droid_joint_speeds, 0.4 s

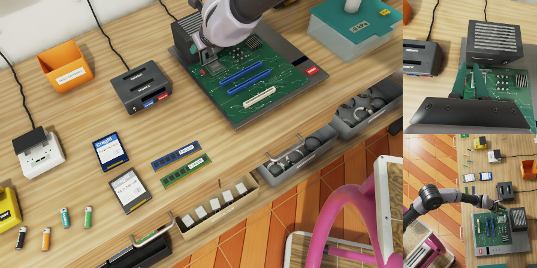R joints -74 55 -13 84 135 -8 72, 603 620 105, 46 45 -77, 71 -71 0, 16. Camera -7 403 675, 50 21 -84, 24 -97 -10

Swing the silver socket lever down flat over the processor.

[-0.15, -0.03, -0.17, 0.15, -0.02, 0.14, 0.07, 0.82]
